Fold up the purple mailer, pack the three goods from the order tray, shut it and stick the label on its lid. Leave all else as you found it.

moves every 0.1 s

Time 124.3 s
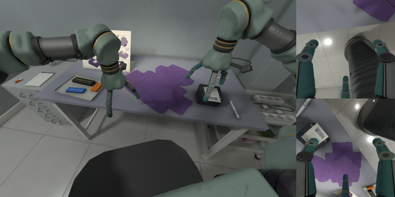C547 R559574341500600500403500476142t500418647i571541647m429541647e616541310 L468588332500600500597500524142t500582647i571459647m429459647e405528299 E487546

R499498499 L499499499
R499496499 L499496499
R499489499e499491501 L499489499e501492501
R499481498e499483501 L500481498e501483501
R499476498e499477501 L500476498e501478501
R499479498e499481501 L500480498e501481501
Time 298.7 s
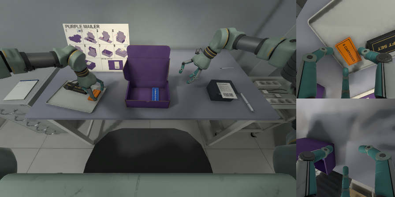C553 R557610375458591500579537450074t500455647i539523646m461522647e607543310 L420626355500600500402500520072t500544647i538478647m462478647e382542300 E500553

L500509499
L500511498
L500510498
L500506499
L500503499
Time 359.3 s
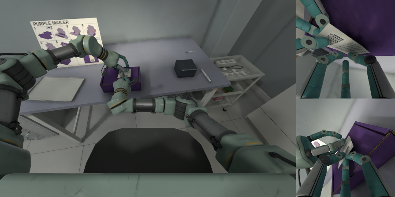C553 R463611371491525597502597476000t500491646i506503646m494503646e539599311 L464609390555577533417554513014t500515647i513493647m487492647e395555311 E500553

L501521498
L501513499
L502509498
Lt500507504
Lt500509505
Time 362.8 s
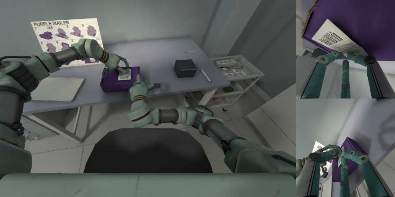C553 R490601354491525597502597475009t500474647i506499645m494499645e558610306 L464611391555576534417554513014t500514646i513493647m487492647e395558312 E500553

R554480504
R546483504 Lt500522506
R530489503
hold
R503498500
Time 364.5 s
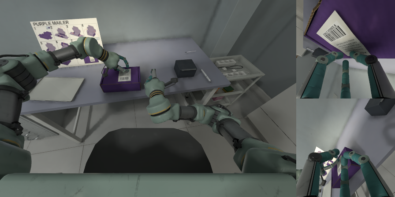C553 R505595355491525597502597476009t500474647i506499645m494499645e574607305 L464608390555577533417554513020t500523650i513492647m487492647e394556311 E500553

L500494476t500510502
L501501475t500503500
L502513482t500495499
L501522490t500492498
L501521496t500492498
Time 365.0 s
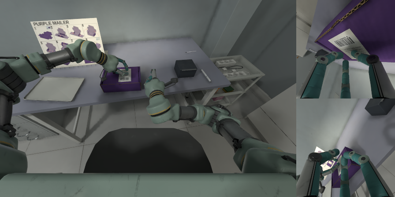C553 R505595355491524597502597476009t500474647i506499645m494499645e574607305 L464609383555576534417554513019t500521648i513493647m487492647e389556307 E500553

L502514497t500497499
L503501497
L503490496t500506503
L503484489t500507504
L502483481t500505503
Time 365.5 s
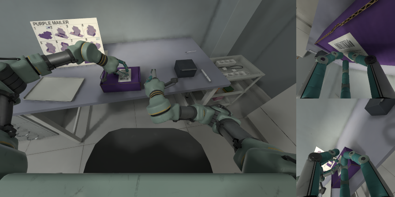C553 R505596355491525597502597475009t500474647i506499645m494499645e574607305 L464610382555577533417554513015t500516647i513493647m487492647e389556307 E500553

L502489474t500499500
L503500473t500497499
L502513481t500497498
L502521490e499510498
L501518497e502508501
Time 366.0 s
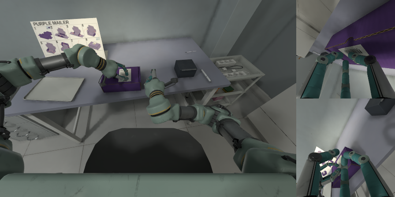C553 R505595355491524597502597476009t500474647i506499645m494499645e574607305 L465610373555577533417554513015t500516647i513492647m487492647e385556303 E500553

L501508499
L502496498
L501485498t500506504
L497475498t500507504
L492469498
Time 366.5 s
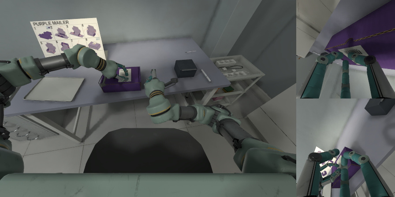C553 R505596355491525597502597475009t500474647i506499645m494499645e574607305 L464609373555577533417554513015t500516647i513492647m487492647e384554303 E500553

L493476497t500500499
hold
hold
Lt500499500
hold
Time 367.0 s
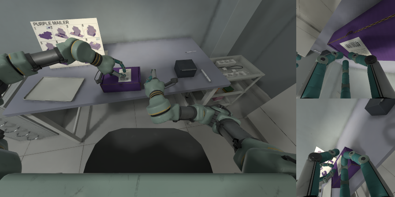C553 R505596355491525597502597476009t500474647i506499645m494499645e574607305 L463603372555577533417554513015t500516646i513492647m487492647e383551301 E500553

hold
hold
R505492494t500501500i516513501m484513501 L488486494t500509500i507496500m493496500
R508486490t500493500i519514501m481515501 L475473489t500517500i515491500m485492500
R511480486t500484500i525517502m475517502 L462463484t500522500i521488500m479488500
R511479484t500482500i526516501m474515501e498503499 L458463480t500522500i521488500m479488500
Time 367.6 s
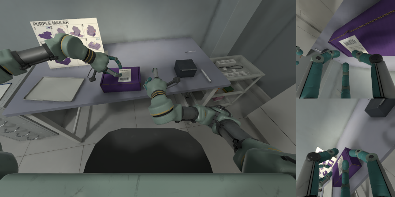C553 R506593353491525597502597475031t500471647i518509646m482510646e574608304 L457598370555577533417554512035t500527647i522488647m478488647e378548296 E500553

R511479485i518511501m482511501e496503498 L453469476i514492500
R511481487e495504498 L449474474
R508486491i504503500m496503500e496503498 L447477471m497498500
L446478471
L446478470
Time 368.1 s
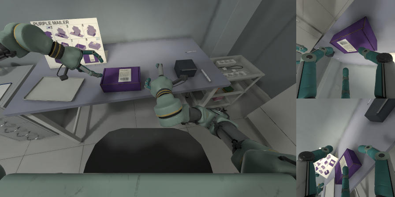C553 R510586348491525596502597475074t500455647i539522647m461522647e572610303 L434585359555577533417554513073t500545647i538478647m461478647e366545279 E500553

L448480472
L464485480
L482492489
hold
hold
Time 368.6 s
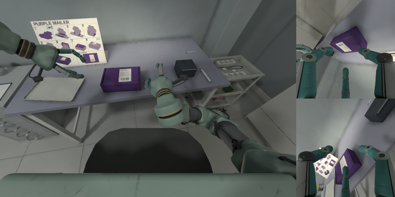C553 R510586348491525597502597476074t500455647i539522647m461523647e573610303 L420580351555577533417554513073t500545647i539478647m461478647e361545268 E500553

hold
hold
hold
R501498497
R501498497
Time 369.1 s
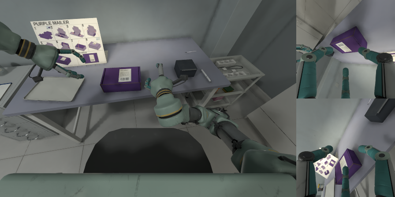C553 R510586348491525597502597476074t500455647i539522647m461523647e573610303 L420580351555577533417554513073t500545647i539478647m461478647e361545268 E500553

R501498497
hold
hold
hold
hold
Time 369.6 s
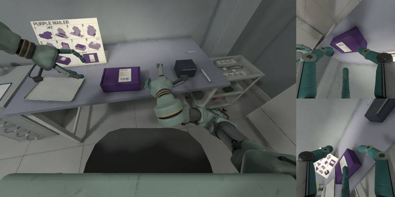C553 R510585348491525597502597476074t500455647i539522647m461523647e572610303 L420580351555577533417554513073t500545647i539478647m461478647e361545268 E500553

hold
hold
hold
hold
hold
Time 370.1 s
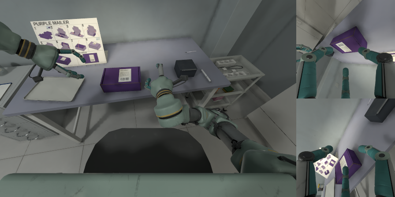C553 R510585348491525597502597476074t500455647i539522647m461523647e572610303 L420580351555577533417554513073t500545647i539478647m461478647e361545268 E500553

done
